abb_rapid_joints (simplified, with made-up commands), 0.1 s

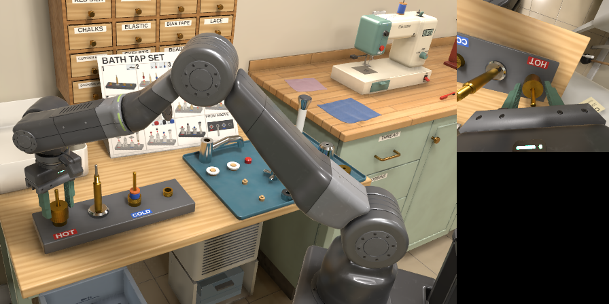R joints -10 58 52 0 69 -149, 721 56 79, 0 0 -100, 35 94 0, 48. Torso joints 426. Camera 158 769 760, 22 -83 -51, -95 -30 9
MoveAbsJ [-10.5,58.1,52.4,-0.1,69.4,-149.1], v10, fine, tool0;
g_MoveTo 48.2;
Set_torso [426.1];

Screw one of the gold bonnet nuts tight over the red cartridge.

g_MoveTo 8.2;
